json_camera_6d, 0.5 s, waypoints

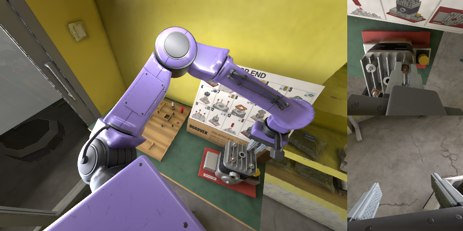R 83 944 516, -61 79 8, -68 -57 47, 94. L 309 126 497, 1 64 77, 86 39 -34, 15. Base. Head 48 50. Camera 1489, 0 -64 -77
{"right": {"position": [0.083, 0.944, 0.516], "rotation": [-0.420, -0.233, -0.877, -0.676, -0.565, 0.473], "gripper": 0.094}, "left": {"position": [0.309, 0.126, 0.497], "rotation": [0.516, -0.658, 0.548, 0.856, 0.391, -0.337], "gripper": 0.015}, "base": [0.000, 0.000, 0.000], "head": [0.829, 0.872]}

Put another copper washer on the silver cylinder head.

{"right": {"position": [0.083, 0.944, 0.516], "rotation": [-0.419, -0.233, -0.877, -0.676, -0.565, 0.473], "gripper": 0.094}, "left": {"position": [0.309, 0.130, 0.500], "rotation": [0.516, -0.659, 0.547, 0.856, 0.390, -0.338], "gripper": 0.012}, "base": [0.000, 0.000, 0.000], "head": [0.829, 0.872]}
